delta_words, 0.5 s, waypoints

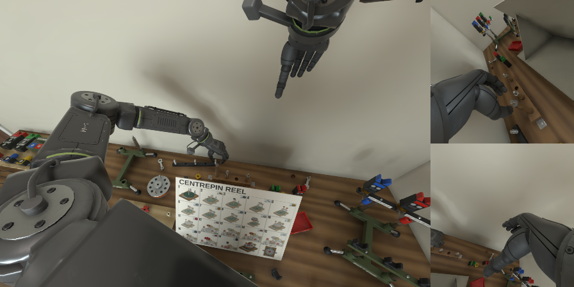R 147 176 317, 0 100 0, 47 0 88, 81, tips 13 -10 103, 18 89 104, 3 90 105, -11 90 102, -24 88 86. L 10 595 400, 0 100 0, -99 1 17, 29, tips 12 -19 104, 19 -59 105, 5 -60 105, -9 -34 56, -18 -33 50. Base. Head 28 50. Camera 1586, 0 77 64, 100 0 0

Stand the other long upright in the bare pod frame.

R right 1 away 1 tipaway 0 L left 1 down 49 tipleft 1 open 1t501500500i500500500m500501500r500500500l500500500 B500500500
